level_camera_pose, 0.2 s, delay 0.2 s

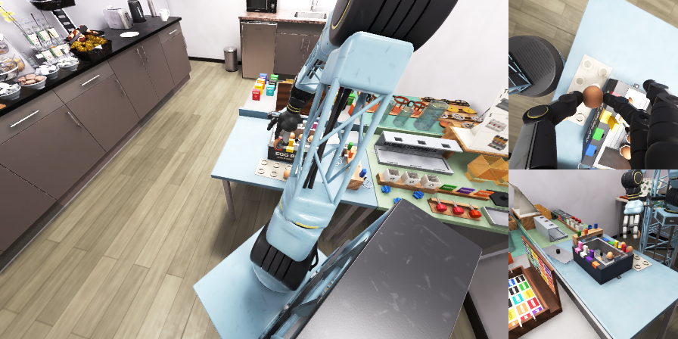R 118 611 688, -24 97 1, -11 -4 99, 33, tips 0 -30 176, 30 95 176, 0 27 178, -30 94 176. Camera 1583, 0 77 64, 100 0 0
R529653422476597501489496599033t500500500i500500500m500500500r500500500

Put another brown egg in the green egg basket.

R560653432477597506508496600018t500508498m500487496
